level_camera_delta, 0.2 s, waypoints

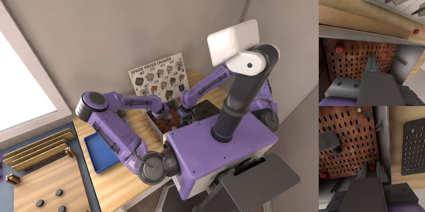R 152 758 587, 0 100 0, 84 0 54, 28. L 41 759 623, 36 90 24, 76 -43 49, 0. Base. Camera 796, 0 72 69, 100 1 0

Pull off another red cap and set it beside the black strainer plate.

R499498502500500500472 L499508500499500501500 B500500500
